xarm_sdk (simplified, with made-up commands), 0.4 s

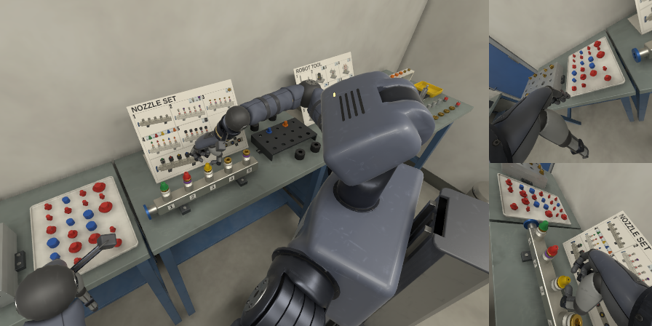R 510 -96 140, 0 0 -100, 95 33 0, 15, tips 17 26 106, 17 68 107, 7 44 72, -10 41 63, -22 40 57. L 471 389 168, 0 0 -100, -100 0 0, 96, tips 15 12 123, 21 -106 124, 4 -106 125, -13 -107 122, -28 -104 102. Base. Camera 56 359 761, 39 -60 -70, -83 -56 1
right.set_servo_cartesian([510.0, -95.7, 139.5, 179.8, 0.1, 109.0])
right.set_gripper_position(130)
right.move_thumb(17.2, 26.1, 106.5)
right.move_index(17.3, 68.0, 107.5)
right.move_middle(6.5, 43.6, 72.0)
right.move_ring(-9.7, 40.7, 63.2)
right.move_little(-21.9, 40.4, 56.8)
left.set_servo_cartesian([470.7, 389.2, 167.9, 179.9, 0.0, -90.0])
left.set_gripper_position(850)
left.move_thumb(15.0, 12.0, 123.1)
left.move_index(21.1, -105.6, 124.2)
left.move_middle(4.0, -106.2, 125.3)
left.move_ring(-12.6, -106.9, 121.5)
left.move_little(-28.2, -104.4, 102.2)
base.move(0.0, 0.0, 0.0)

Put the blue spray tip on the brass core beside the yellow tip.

right.set_servo_cartesian([505.9, -162.6, 161.4, 179.9, 0.1, 109.0])
right.set_gripper_position(126)
right.move_thumb(16.9, 26.6, 106.4)
right.move_index(17.2, 67.9, 107.3)
right.move_middle(6.5, 43.5, 73.6)
right.move_ring(-9.6, 40.8, 66.3)
right.move_little(-21.3, 39.4, 59.7)
left.set_servo_cartesian([470.7, 389.2, 168.0, 180.0, 0.0, -90.0])
